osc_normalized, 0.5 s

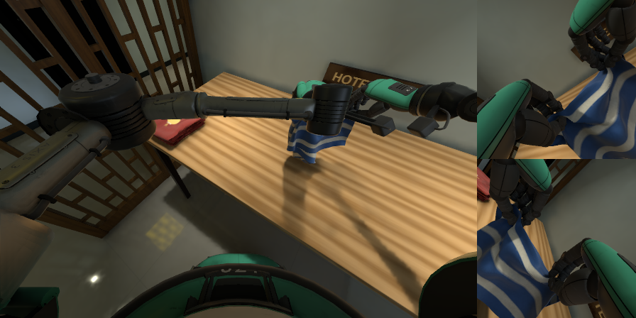R 494 -321 1041, 42 9 -90, 76 50 40, 0, tips 16 45 122, 20 59 126, 5 54 123, -13 51 122, -28 53 110. L 488 -191 1044, 43 -3 -90, -84 34 -42, 0, tips 20 -46 121, 23 -60 126, 4 -55 124, -12 -52 122, -28 -53 109. Base. Head 0 48. Camera 116 0 1326, 60 0 -80, 0 -100 0

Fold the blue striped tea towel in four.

[0.000, 0.000, 0.000, 0.000, 0.000, 0.000, 1.00, 0.000, 0.000, 0.000, 0.000, 0.000, 0.000, 0.000, 0.000, 0.000, 0.000, 0.000, 0.000, 0.000, 0.000, 0.000, 0.000, 0.000, 0.000, 0.000, 0.000, 0.000, 0.72, -0.030, 0.223, 0.090, 0.007, -0.119, 0.043, -0.002, -0.071, 0.022, 0.000, -0.052, 0.000, 0.000, -0.051, 0.000, 0.000, 0.000, 0.000, 0.000, 0.000]
